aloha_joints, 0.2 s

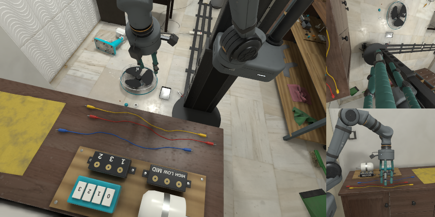R joints 27 39 21 103 -39 79 -38, 252 -370 154, -31 6 -95, -65 -75 16, 55. Torso joints 706. Camera 709 -266 594, -52 -3 -85, -20 98 9
[0.468, 0.678, 0.372, 1.805, -0.677, 1.386, -0.665, 0.43, 0.706]

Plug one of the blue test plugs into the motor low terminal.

[0.426, 0.575, 0.510, 1.619, -0.713, 1.638, -0.454, 0.22, 0.706]
